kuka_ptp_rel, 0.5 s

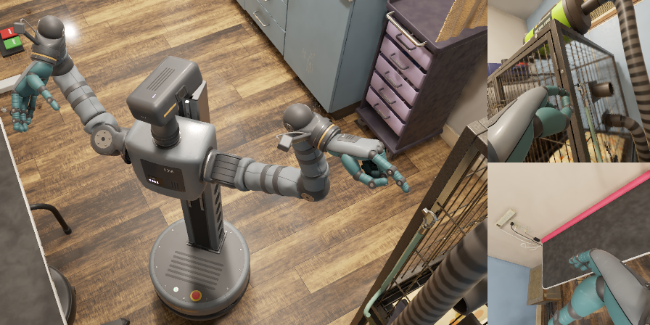R joints 55 129 26 102 -46 100 -56, 193 -258 1317, 71 60 -38, 45 -79 -41, 96, tips 15 -12 123, 21 106 124, 4 106 125, -13 107 122, -28 104 102. L joints 152 65 -65 85 13 -108 32, 232 554 1417, 53 63 -57, 6 -70 -71, 0, tips 33 -78 95, 29 -110 121, 5 -40 64, -10 -37 58, -22 -38 54. Torso joints 642. Camera 779 454 2242, -54 -17 -82, -30 95 0

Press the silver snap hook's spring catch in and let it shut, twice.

R: PTP_REL {A1 -0.06, A2 0.03, A3 0.02, A4 0.02, A5 0.01, A6 -0.06, A7 0.02}
L: PTP_REL {A1 -3.92, A2 -0.04, A3 -0.16, A4 -6.37, A5 -0.46, A6 7.69, A7 2.30}
